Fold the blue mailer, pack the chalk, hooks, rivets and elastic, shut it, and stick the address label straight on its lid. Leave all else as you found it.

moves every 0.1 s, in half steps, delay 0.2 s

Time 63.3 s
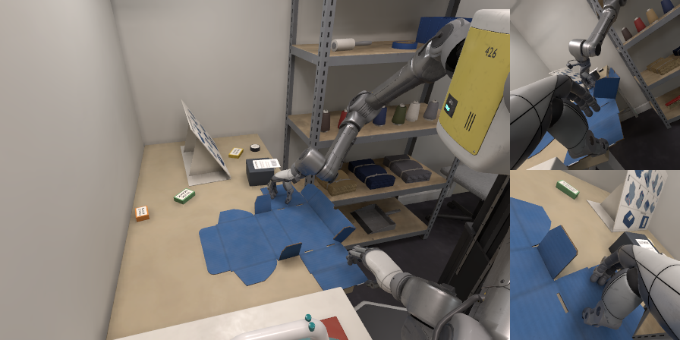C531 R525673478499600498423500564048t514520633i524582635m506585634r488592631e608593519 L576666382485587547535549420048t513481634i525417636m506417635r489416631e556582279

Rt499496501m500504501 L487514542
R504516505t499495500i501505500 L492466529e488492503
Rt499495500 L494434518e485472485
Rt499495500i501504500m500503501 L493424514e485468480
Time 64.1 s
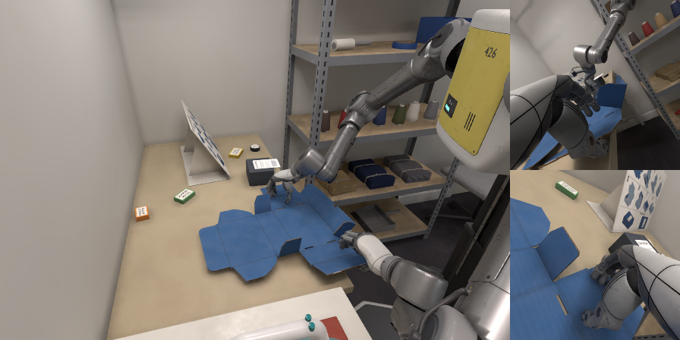C531 R525673478498600499423499564054t513517633i525589635m506587635r488592631e608593519 L572657392484585550535552422050t513483634i525417636m506417635r489416631e554583283

L470444543503500503500e474484515
L461452542505500502500e473484518
Rt499495500 L453460543507500501500e472484520
L446468542507500501500t500499501e470484523
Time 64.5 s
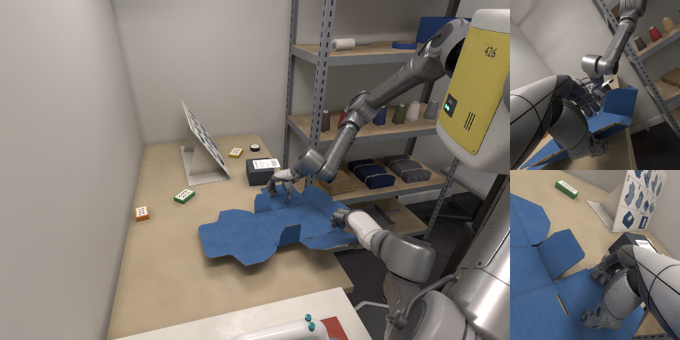C531 R525673478499600499424500564055t513517634i525589635m506587635r488592631e608593518 L565644400483584551535554423048t513481633i525417636m506417635r489416631e549579284

L441474541508500503500e472486522
L439482540511500506500e476492525
Rt499495501 L438488543518500506500e481500527
L439494542522500506500e485508532
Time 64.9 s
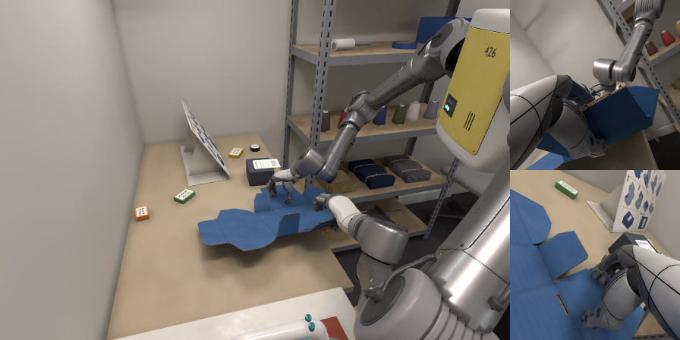C531 R525673478498600499424499564056t513517633i525589635m506587635r488592631e608593518 L553637409482581556534559427049t513482634i525417636m506417635r489416631e543576289

L445504546525498509500e487518542
R507516501 L453514560528498510500
L470512543t502491499
L489500500493500499500t502489499
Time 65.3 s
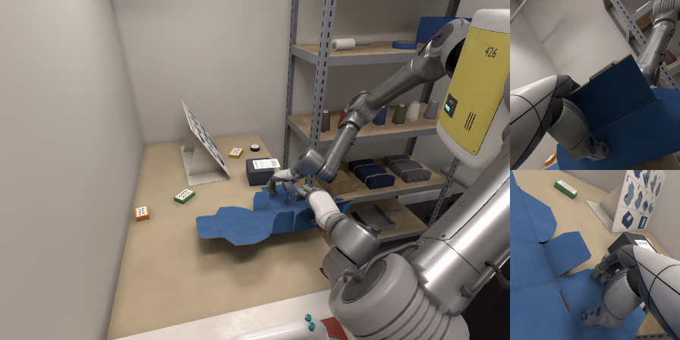C531 R525673479498600499424499565055t513519633i525590635m506590635r488592631e608593518 L540636419477569569530572438055t512488634i525417636m506417635r489416631e539577296

R508516499 L500492470475500493500t501489499i500505500m500502500r500501500
L504488457469500489500t500499500i500500499m501500500
L499492460469500489500t500502500i500499500
L489496463468500490500t499504500m500499500e475444486
